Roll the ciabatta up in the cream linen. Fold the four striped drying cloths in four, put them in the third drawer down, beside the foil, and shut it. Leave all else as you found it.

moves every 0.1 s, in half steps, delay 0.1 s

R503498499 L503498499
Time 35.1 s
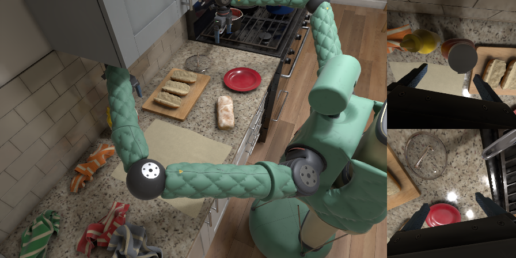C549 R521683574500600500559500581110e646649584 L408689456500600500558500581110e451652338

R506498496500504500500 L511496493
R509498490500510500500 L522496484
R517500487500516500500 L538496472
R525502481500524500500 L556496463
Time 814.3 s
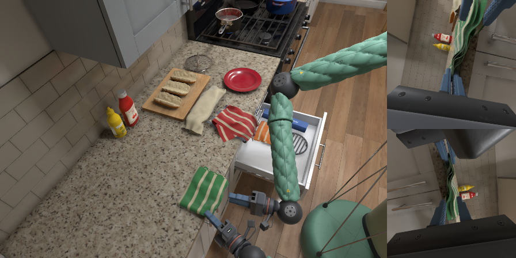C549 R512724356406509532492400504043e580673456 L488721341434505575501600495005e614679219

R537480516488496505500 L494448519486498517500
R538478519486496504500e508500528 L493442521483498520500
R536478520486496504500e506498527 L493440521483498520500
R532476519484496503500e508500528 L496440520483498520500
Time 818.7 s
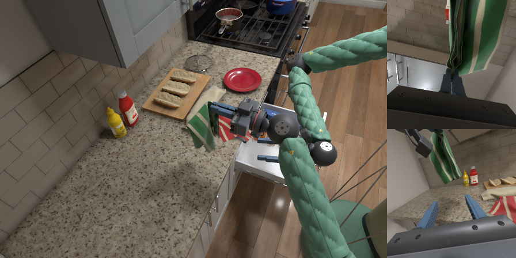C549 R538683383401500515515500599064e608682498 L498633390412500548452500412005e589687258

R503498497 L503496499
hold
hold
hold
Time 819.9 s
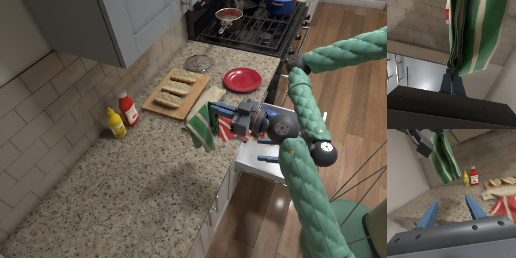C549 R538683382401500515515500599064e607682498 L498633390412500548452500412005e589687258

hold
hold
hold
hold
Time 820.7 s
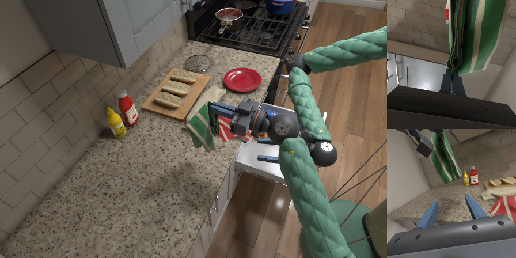C549 R538683382401500515515500599064e607682498 L498633390412500548452500412005e589687258

R491492508500502500500 L500498500494494492500
R489490509 L499500502493492489500
R486488510500502500500 L497498501494492487500
R486488512500504500500 L497498501494492487500
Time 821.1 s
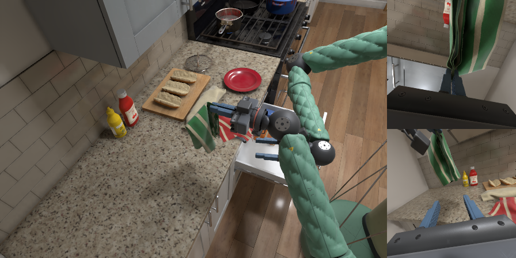C549 R535681384401501516516500599056e607681499 L498633390411508544455500410005e585684260

R486488512 L497500501494492487500
R486488510499502502500e492488504 L498500499494492486500
R486488510499504502500e491488503 L500498500494492486500
R486488512500504500500 L500498500494492487500
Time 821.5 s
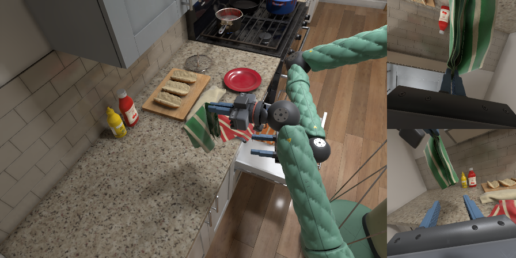C549 R532679387402500519519500598056e606679500 L496634390410519539461500408005e581681264

R488490511 L498498499495492488500
R488490511500502500500 L500498500495492488500
R491490508500504500500 L500498500495492490500
R494492504
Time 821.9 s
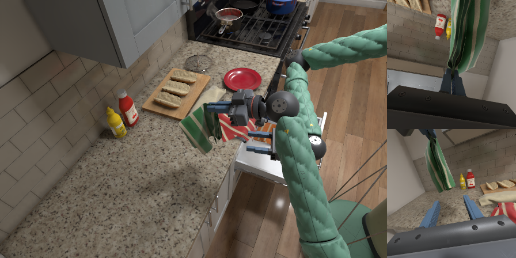C549 R528678389402500521521500598056e606678500 L496634390410529533466500406005e577678268

L503498499499498497500
hold
hold
hold
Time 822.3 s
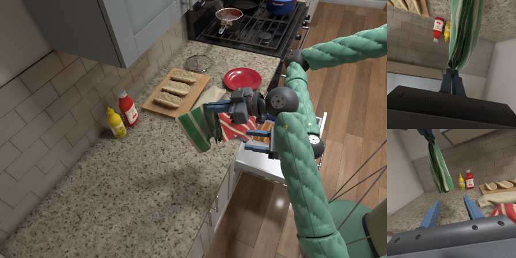C549 R528677390402500522522500598056e606678500 L496634390410531531467500406005e577678268

hold
hold
hold
hold
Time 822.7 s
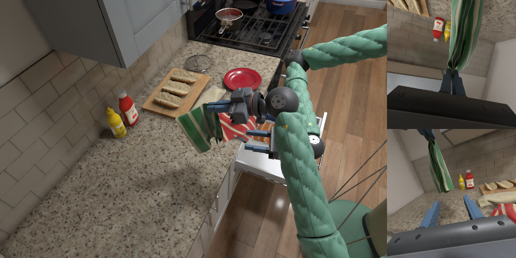C549 R528677390402500522522500598056e606678500 L496634390410531531467500406005e577678268

hold
hold
L503496499
hold
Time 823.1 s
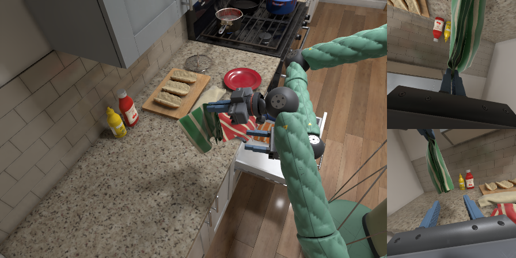C549 R528677390402500522522500598056e606678500 L496634390410531531467500406005e577678268

hold
hold
hold
hold
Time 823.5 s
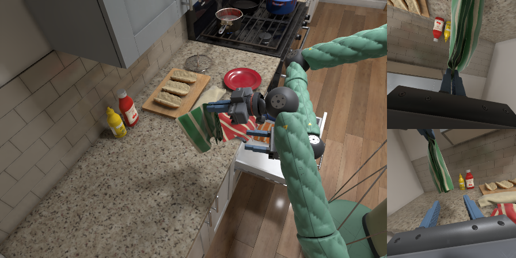C549 R528677390402500522522500598056e606678500 L496634390410531531467500406005e577678268

hold
hold
hold
hold
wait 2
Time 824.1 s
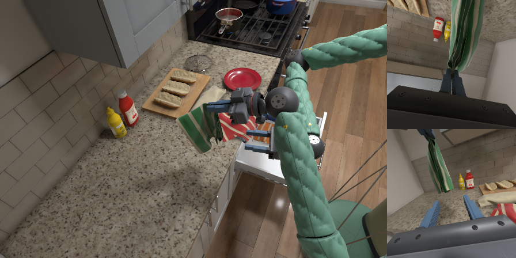C549 R528677390402500522522500598056e606678500 L496634390410531531467500406005e577678268

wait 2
R502498501500500500494
R498498499 L500496500500496500500
R496496501500502500500 L498496499500492500500
R491496501502506501500 L495496503500486500500
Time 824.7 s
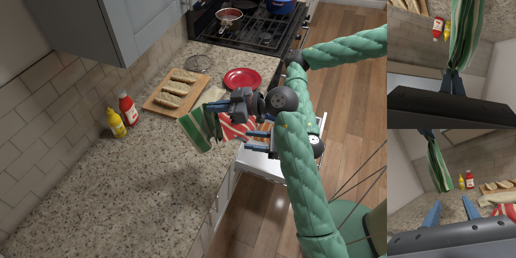C549 R527677390403501522522500597050e606678500 L495634390409531529470500405005e577678270

R487496500502508501500 L494498504500482500500
R485496501499508502500e485498482 L494498504500478500500
R483496501499508502500 L492498504499478502500
R483494501500508500500 L492496504499478502500
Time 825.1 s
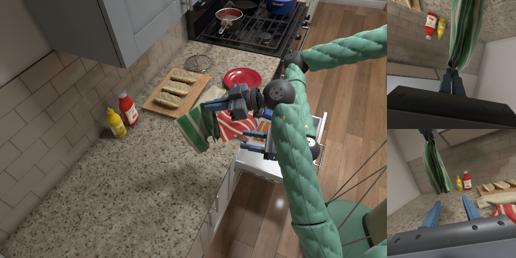C549 R523677390404500528528500596050e603678497 L493634392406531515484500401005e575679278

R485494501500508500500 L493496502500478500500e493506548
R485496501500508500500 L493496502500478500500
R485496501500508500500 L492496504500478500500
R484496499500510500500 L492496504500478500500
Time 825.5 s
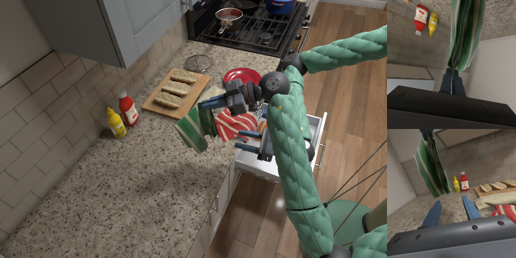C549 R519677391406500535535500594050e601679494 L490634393405531498502500400005e573679288

R483496501500510500500 L493496502500478500500
R484496499500508500500 L493496502500478500500
R485496500500508500500 L495496503499478502500
R487496500502508501500e486496485 L497498503499478502500
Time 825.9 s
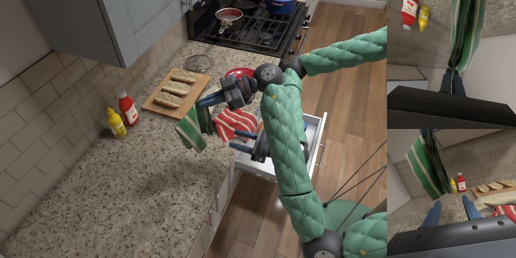C549 R515677392409500541541500591050e600680490 L488634394406531484516500401005e570677297

R487494500502506501500 L497496503500480500500
R489496501500506500500 L497494501500486500500
R494498498 L498496499500490500500
R499496496500502500500
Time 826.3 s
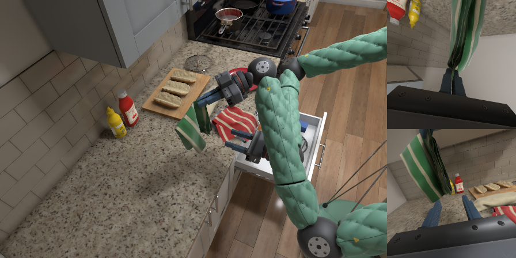C549 R512676392410500545545500590050e598679488 L487634395409531474527500404005e569676303

hold
hold
hold
hold
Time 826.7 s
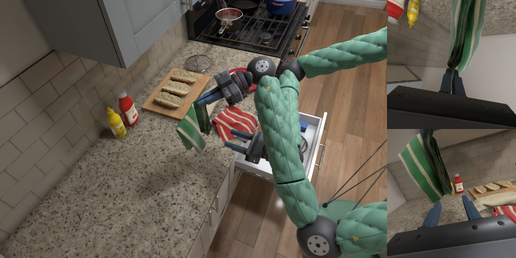C549 R512676392411500545545500589050e598680487 L487634395409531473528500404005e569676303

hold
hold
hold
hold
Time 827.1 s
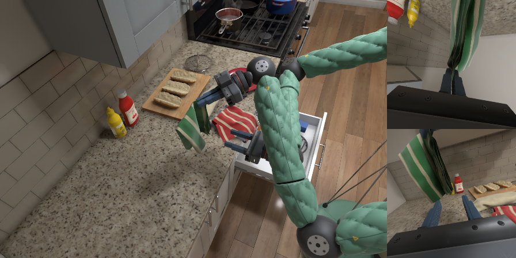C549 R512676392411500545545500589050e598680487 L487634395409531473528500404005e569676303

hold
hold
R501498496 L502496494
hold
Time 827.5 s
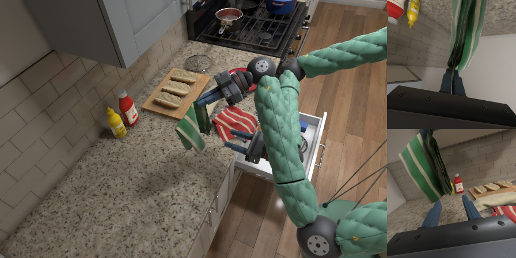C549 R512676392411500545545500589050e598680487 L487634395409531473528500404005e569676303

hold
R503496497
hold
hold
hold
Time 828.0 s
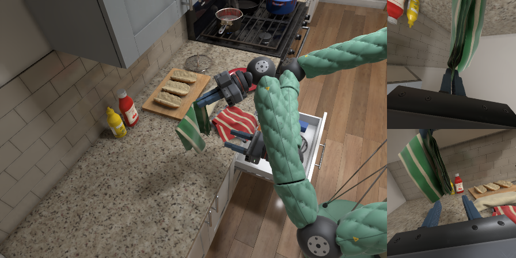C549 R512676392411500545545500589050e597680487 L487634394409531473528500404005e569676303

hold
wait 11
R496496499500500500496
R489494503
R480492504
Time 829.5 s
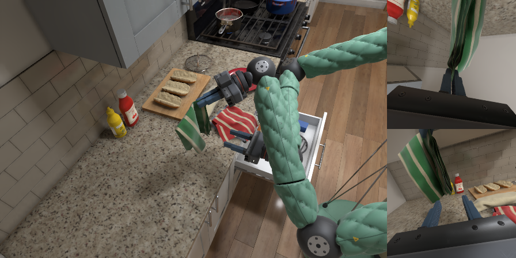C549 R511676392411500545545500589047e597679487 L487634394409531473528500404005e569676303

R473490506e490488499
R468490509e487486500
R467492511e490488499
R467494511
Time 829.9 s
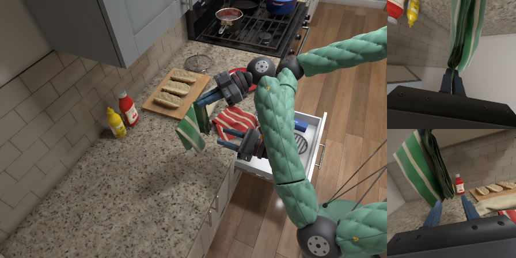C549 R503675395411500545545500589046e596677488 L487634394409531473528500404005e569676303

R467492511
R469496513
R468496515
R470496514e491488501
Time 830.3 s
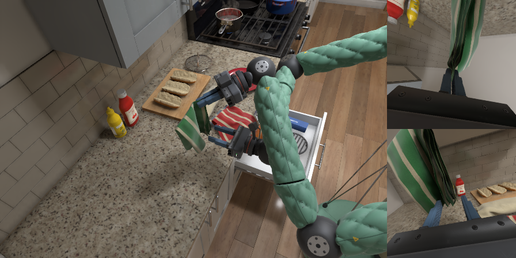C549 R496674398411500545545500589046e595675489 L487634394409531473528500404005e569676303

R473498512
R478498510
R486496506
hold
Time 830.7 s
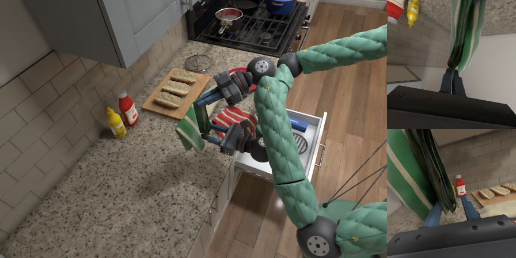C549 R490675401411500545545500589046e594674489 L487634395409531473528500404005e569676303

hold
hold
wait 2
R498498499500500500460
R496498501500500500460
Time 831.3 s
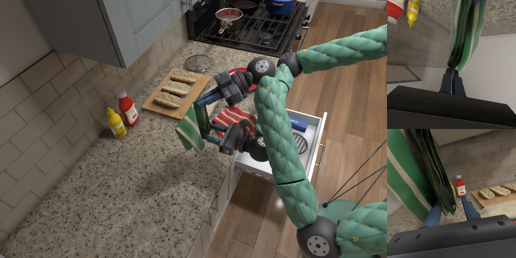C549 R490675401411500545545500589046e594674490 L487634394409531473528500404005e569676303

R497498501500500500462
hold
hold
R503496497
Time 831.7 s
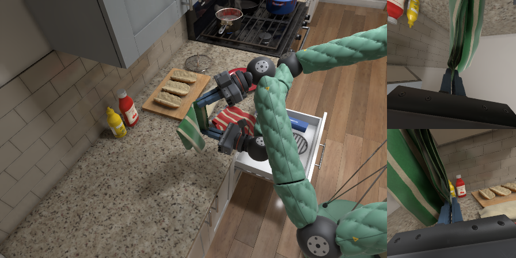C549 R489675402411500545545500589005e594674490 L487634395409531473528500404005e569676303

hold
hold
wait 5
R503496499504498499500 L503496497504502499500
R506496502509494499500 L502498494509506499500
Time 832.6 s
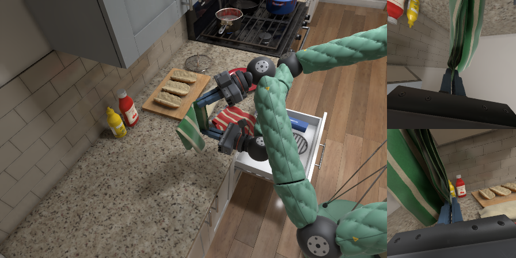C549 R489675402410500545545499590005e594673490 L487634394409531474527501404005e569676303

R507496504514490496500 L502498492515510500500
R509496505517488493500 L504498493519514500500
R511494506520486492500e502472532 L502500492521516498500
R512494508520484492500e503468537 L503500490521518498500
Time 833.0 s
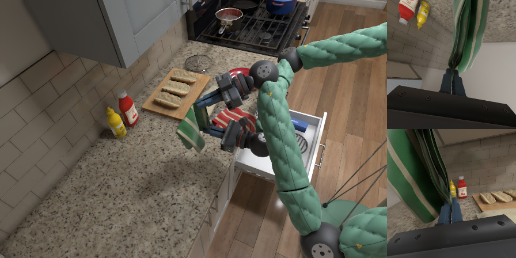C549 R491674404406499535535484592005e596669497 L487635393407535490516515402005e573681298

R512492508521484492500e505468537 L503500490521518498500
R512492508521484492500 L505502491521518498500
R512492508521484492500 L505502491524518497500
R512492508521484492500 L505502491524518497500
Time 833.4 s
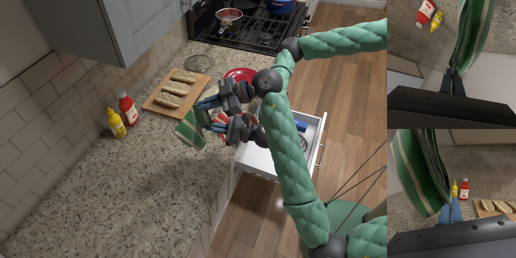C549 R493673406403500525524470592005e598662506 L488636392407537507505529404005e578687292

R512492508521484492500 L505500491523520499500
R514492509521484492500 L507502492523518499500
R513490511522488490500e505462529 L506502489524514497500
R515490511524492491500e502462526 L506504489525512495500e528528492
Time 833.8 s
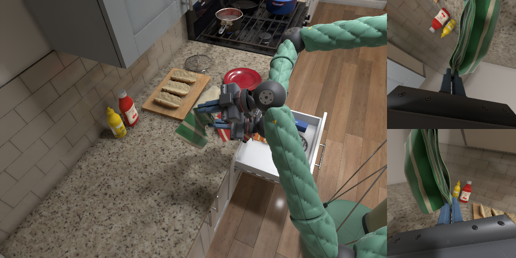C549 R496672408401503515512454588005e601655514 L488637390410536525494546411005e583692287

R515490511524494491500e500468519 L506506489527506494500
R516490516526498490500e499470516 L506510487528502492500
R515484518528500490500e498468514 L507510485528500492500
R516486516528500490500e496472511 L507512485528500492500
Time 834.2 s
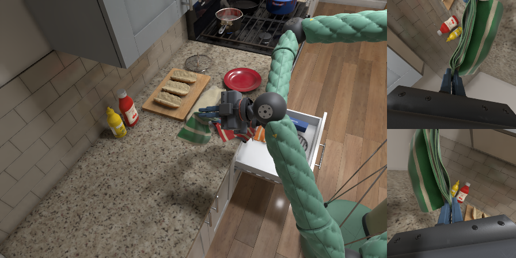C549 R499670412401508513505437578005e602647519 L489639388413535535495563422005e590699287

R519484514528500490500e496470511 L507514485528500490500
R519484514528500490500e498470512 L509514486528498490500
R517482514528500492500e497470510 L510514488528498492500
R517484514526500490500e497472510 L511518491526500491500
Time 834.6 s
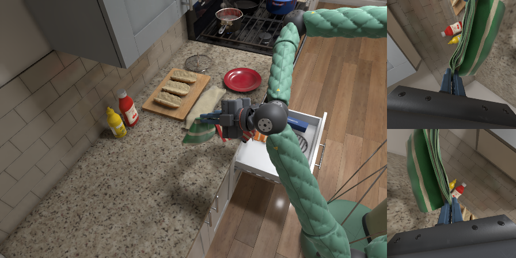C549 R503667416402512515500421561005e602640522 L491644386416533542501580439005e598706288

R517482514526500490500e497470510 L511516491526500490500
R517482512528498490500e496468507 L511516493528498490500
R516484509528498490500 L511518493526498490500
R516484509527498488500 L513518494526498490500
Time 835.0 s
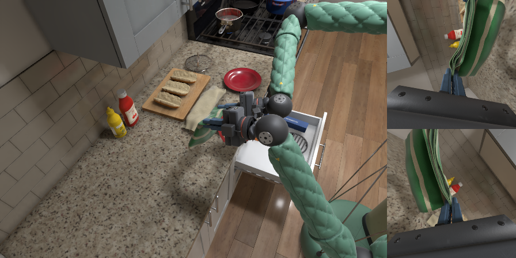C549 R506665419403516517493411545005e602633525 L492648385418531548507589454005e606712292

R516480509525498487500 L514518494527498488500
R517482507526498490500 L514520494527496488500
R515482505526498490500 L514520496526496490500e538526531
R515482505527498488500 L516522497526498490500e540526532
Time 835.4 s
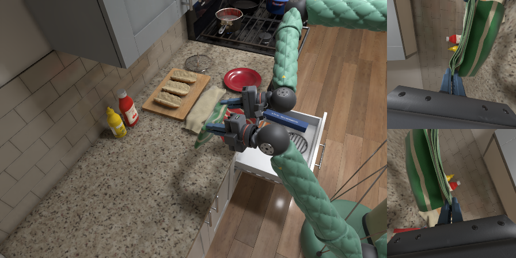C549 R509661421404521519484405527005e602627527 L495652384420529552516595473004e615718296

R515482507527498488500 L516522497526498490500e539524529
R513484504523498488500 L515520499524498491500e533520527
R512484502518498491500 L513516500520498492500e526514523
R508488501512498495500 L509508499513498494500e515506518
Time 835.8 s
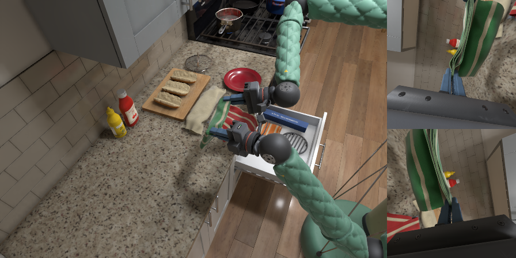C549 R511658423406526522476403510005e601621528 L498657384421525556524597490004e624723301

R504494499507500498500 L505504497e505502512
hold
L503498497502500501500
L503496497
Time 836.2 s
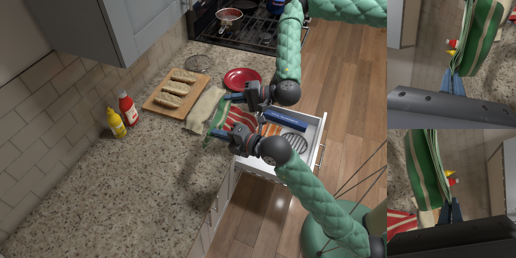C549 R511658423406526522475403508005e601620528 L498658384421525556525596493004e625724302

hold
hold
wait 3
B499498498
B496492492
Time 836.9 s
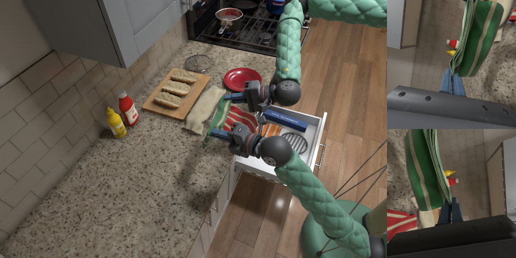C549 R511658423406526522475403508005e602620528 L498658384421525556525597493004e625724303

B492484483
L506494506 B488475475
B484467467
B481461461
